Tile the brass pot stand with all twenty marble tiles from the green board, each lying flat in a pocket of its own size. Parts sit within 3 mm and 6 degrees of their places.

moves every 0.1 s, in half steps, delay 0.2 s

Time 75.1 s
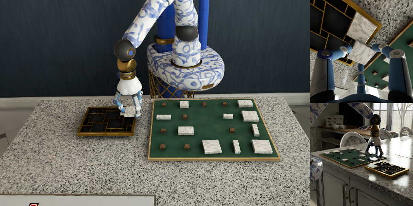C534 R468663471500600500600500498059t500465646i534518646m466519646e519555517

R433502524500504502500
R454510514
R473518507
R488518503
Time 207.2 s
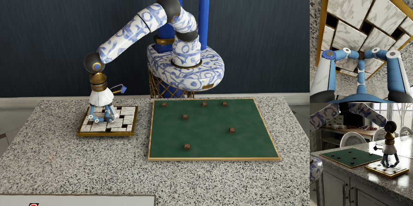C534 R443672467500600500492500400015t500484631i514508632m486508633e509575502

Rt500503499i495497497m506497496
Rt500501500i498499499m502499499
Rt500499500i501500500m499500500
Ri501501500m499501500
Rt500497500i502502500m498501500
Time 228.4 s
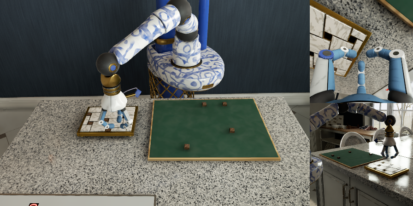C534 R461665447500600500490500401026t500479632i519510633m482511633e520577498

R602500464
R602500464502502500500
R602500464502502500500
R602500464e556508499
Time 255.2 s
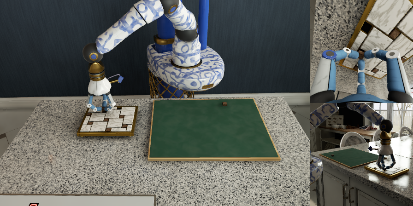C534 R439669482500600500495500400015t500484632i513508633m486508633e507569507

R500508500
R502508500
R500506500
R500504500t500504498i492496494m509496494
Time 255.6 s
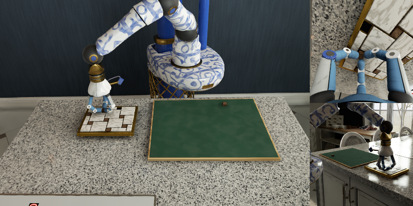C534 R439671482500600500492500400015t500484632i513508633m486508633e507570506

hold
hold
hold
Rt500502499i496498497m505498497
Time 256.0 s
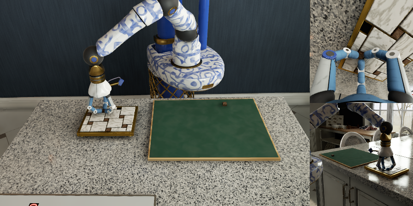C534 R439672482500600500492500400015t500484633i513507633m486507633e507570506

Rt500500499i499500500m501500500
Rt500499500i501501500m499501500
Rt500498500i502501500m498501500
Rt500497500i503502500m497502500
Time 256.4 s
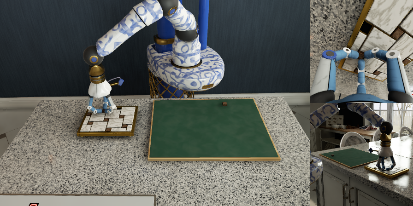C534 R439672482500600500492500400015t500484632i514507633m486507633e507570506

Rt500495500i505503500m496503500
Rm497502500
Rt500498500i502501500
hold
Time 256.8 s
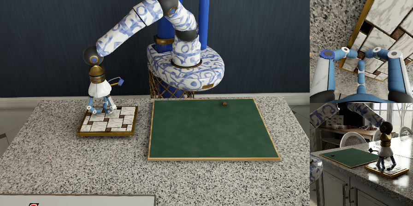C534 R439672482500600500492500400023t500480633i517510633m483510633e507570506

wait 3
R500490500
R502482500
R512474501
R526470503
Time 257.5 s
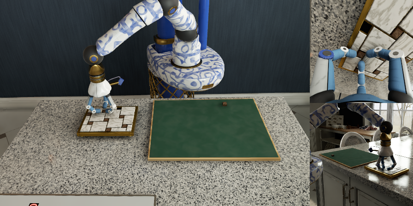C534 R439671482500600500492500400026t500479632i518510633m482510633e507570506

R550474503
R574482503500502498500e557466512
R594490503e569464515
R606496504e572462521
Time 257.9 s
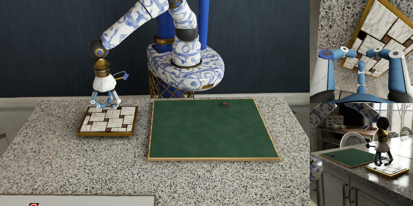C534 R447666483500600500492499400026t500479632i518510633m482510633e512565508

R612500505e572464529
R612500505e569466533
R612500505502502498500e567470535
R612500507e563472536
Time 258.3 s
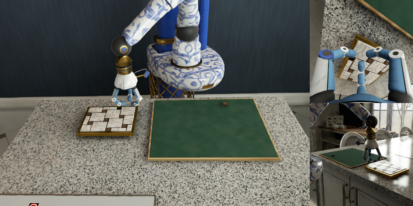C534 R469665483500600499491499400026t500479632i518510633m482510633e527557513

R612502505e558474540
R610500505e556478542
R610500505500502498500
R612500507
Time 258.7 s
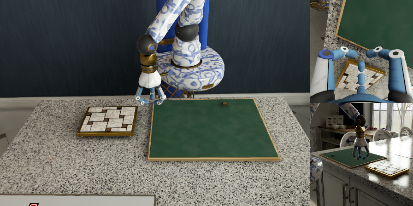C534 R492665485500600499490499401026t500479632i518510633m482510633e540550521

R612500505
R612500505502500498500
R612500505e548494541
R612500507500502498500e546496539
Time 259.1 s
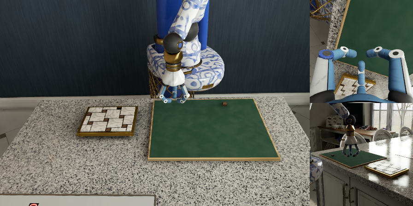C534 R515665486500600499489499401026t500479632i518510633m482510633e551546532

R612500507500502498500e542498538
R612498505
R612500505
R608500507
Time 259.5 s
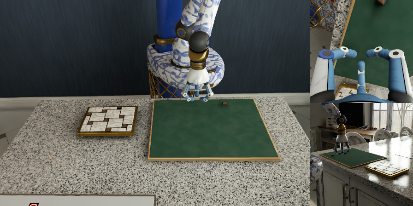C534 R538665487500600499488499401026t500479632i518510633m482510633e561545540

R592508505500502498500
R574516505
R550522503
R530520501
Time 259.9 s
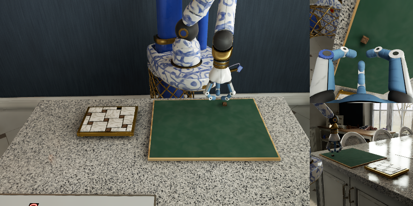C534 R559666488499600499487499401026t500479632i518510633m482510633e569547546

R512512499
R504504500
Re506504501
hold
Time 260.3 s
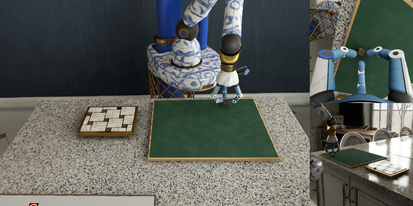C534 R565670489500600499487499401026t500479632i518510633m482510633e573549546

hold
R498506498500496500500
R498510498502494500500
R500514498
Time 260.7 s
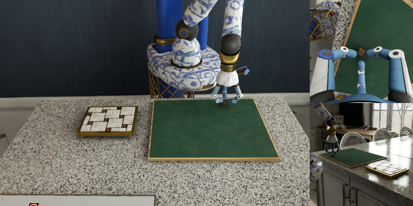C534 R565670489500600499487499401026t500479632i518510633m482510633e573549546

R500514500500498500500
R500512500
R500508500
hold
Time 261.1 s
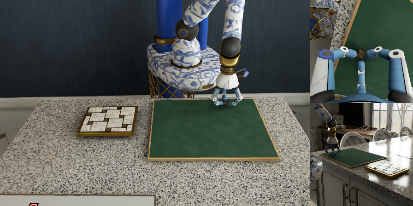C534 R565673488500600500490500400026t500479632i518510633m482510633e574551544

hold
Rt500504500i497499500m503498500
R500500500t500506500i495498500m505497500
Ri495498500
Rt500504500i495497500m505497500
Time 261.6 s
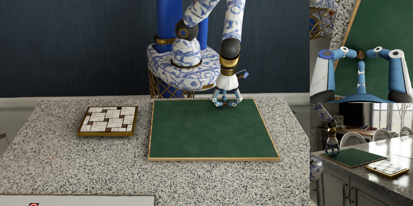C534 R565673488500600500490500400025t500480633i518510633m482510633e575551543

Rt500504500i496497500m505497500
Rt500500499i499499499m502499499
Rt500502497i496497496m505498496
Ri495497496m505497495
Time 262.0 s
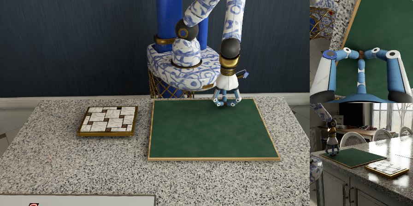C534 R565673488500600500490500400015t500484633i514508634m486508634e575551543

Rt500503498
Ri494497496m506497496
Rt500504498i493497496
Rt500505497i493496495m507496495
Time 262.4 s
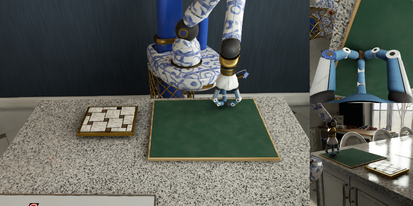C534 R565673488500600500490500400015t500484632i514508633m487507633e575551543

Ri492496495
R500498500
R500490500
R498482500
R488474501
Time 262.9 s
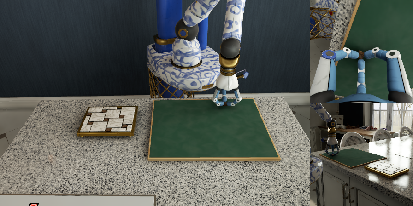C534 R565673488500600500490500400015t500484632i514508633m487507633e575551543

R474470499
R450470499
R428474499
R408484497500498500500
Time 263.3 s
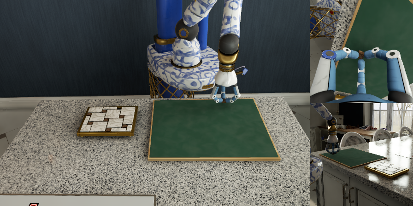C534 R562668488500600500490500400015t500484632i514508633m487507633e571548546

R398494498
R394500498e467496471
R392500497500500502500e469500469
R392500499500498502500e465502466
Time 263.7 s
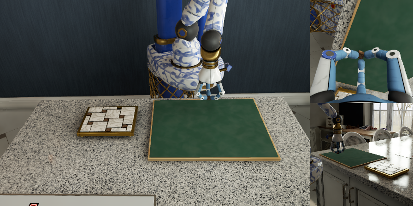C534 R545665488501600500491500400015t500484632i514508633m487507633e562545543

R390500499
R390500497
R392500497500498502500
R392500497
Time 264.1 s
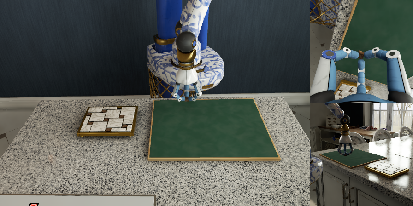C534 R522665488501600500492500400015t500484632i514508633m487507633e554545536

R392498497
R392498499e458518458
R392500499500498502500e454522457
R394500500e448524459
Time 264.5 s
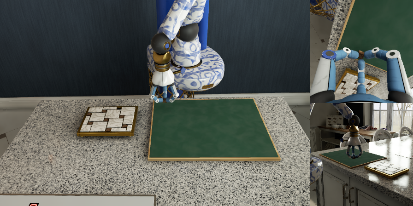C534 R500665487501600500493500400015t500484632i514508633m487507633e544547527

R392500499e443524462
R392500499e441528464
R396500498498498502500e439530468
R410502499
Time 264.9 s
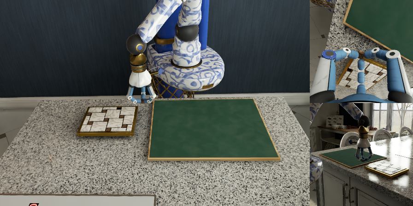C534 R477665487501600501494501400015t500484632i514508633m487507633e533553518

R428506499
R452514499
R472520499500500502500
R488518499
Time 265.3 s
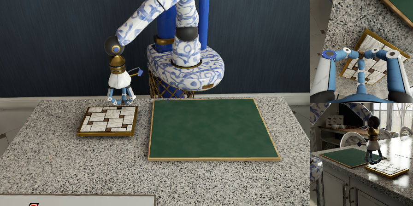C534 R458666487501600500495500400015t500484632i514508633m487507633e521559512

R496510500
R500504500
hold
hold
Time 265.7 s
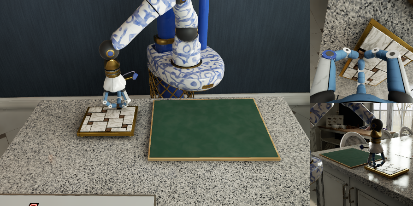C534 R454669486501600500495500400015t500484632i514508633m487507633e518562510

R500504500
R500510500
R500510500
R502508500
R500506500
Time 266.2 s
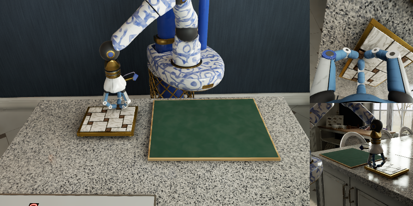C534 R454670486500600500495500400015t500484632i514508633m487507633e517562510

R500506500
R500504500
hold
hold
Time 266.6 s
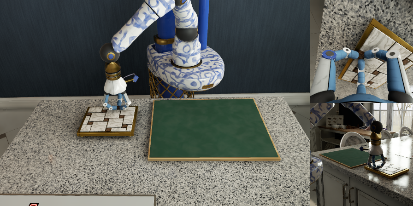C534 R454672486500600500495500400015t500484632i514508633m487507633e517563509

Rt500504498i494497496m506497496
Rt500501499i498499499m502499499
Rt500499500i501500500m499500500
Rt500498500i501501500m499501500
Rt500497500i502501500m498501500
Rt500496500i504503500m495503500
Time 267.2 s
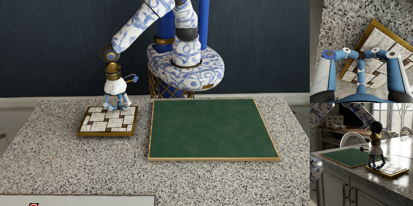C534 R454672486500600500495500400015t500484632i514508633m486507633e517563509

hold
Ri503502500
hold
Rm500501500
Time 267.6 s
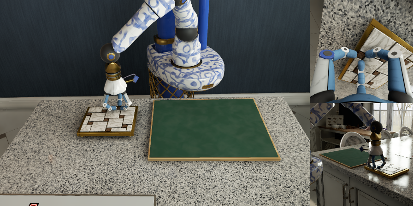C534 R454672486500600500495500400023t500480632i517510633m483509633e517563509

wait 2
R500490500
R500476502t500497500i502501500m498501500
R504454504t500492500i507504500m493504500
R509434509t500488503i512507503m488507503
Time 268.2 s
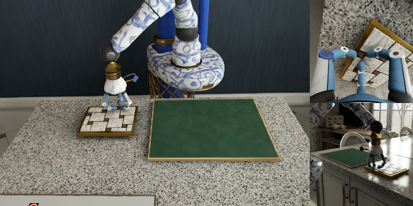C534 R454671486500600500495500400026t500479632i518511633m482511633e517562509

R517422516t500487508i515509510m485509510
R522420522500502500500t500483513i515509513m485509513e536458542
R525420529t500482511i514508509m486508509
R531422535502500500500t500482506i516509505m484509505
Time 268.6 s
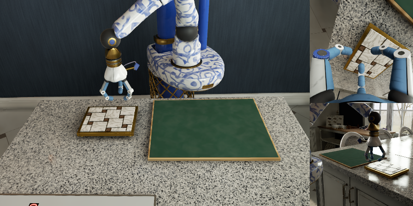C534 R457657489500600499495499400055t500465638i531518639m469518639e521555516

R535428538t500482502i516509502m484509502
R535438536t500482500i517510501m483510501
R528456527t500481500i516509500m483509500
R516472520t500480499i516509499m484509499
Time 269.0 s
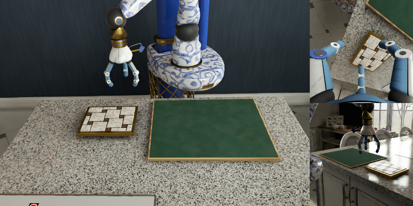C534 R463641496499600499494499400099t500442647i550529647m450529647e529546528

R507486509t500487500i513508499m487508499
hold
Rt500495500i504502500
Rt500497500
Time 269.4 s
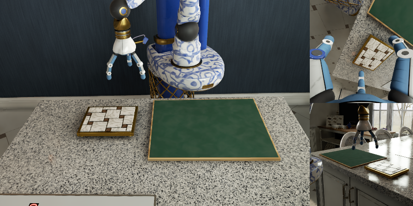C534 R466636499500600500494500400142t500421647i569540646m431540646e531541537

hold
hold
hold
hold
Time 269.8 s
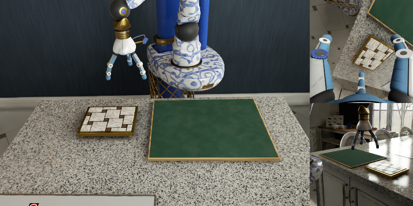C534 R466636499500600500494500400142t500417647i571541646m429541646e531542537

hold
hold
hold
hold
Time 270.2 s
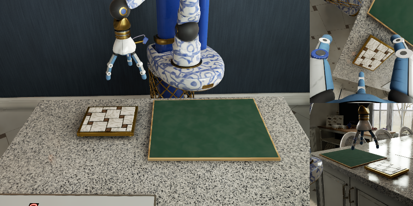C534 R466636499500600500494500400142t500417647i571541646m429541646e531542537

hold
hold
hold
hold
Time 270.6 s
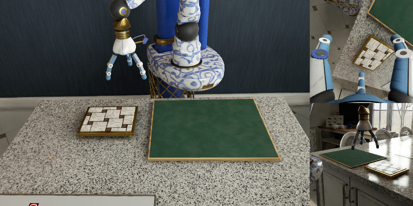C534 R466636499500600500494500400142t500417647i571541646m429541646e531542537

done
